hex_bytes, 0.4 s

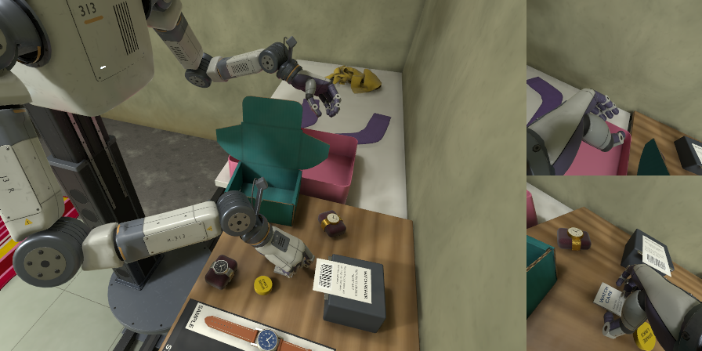R 64 635 405, 6 98 17, 95 0 -32, 37, tips 15 11 112, 15 82 113, 6 44 74, -10 40 66, -22 39 59. L 183 420 750, 24 58 -78, -96 0 -29, 34, tips 15 -22 124, 21 -71 126, 4 -71 125, -12 -72 122, -27 -73 109. Base. Camera 1443, 0 66 75, 100 -1 0

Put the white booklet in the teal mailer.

7FA7FE826800800800A8480E8487D980D7B97D9800800800800800800800800800800800800800800800A55800800800800800800800800800800800800800800800800800800
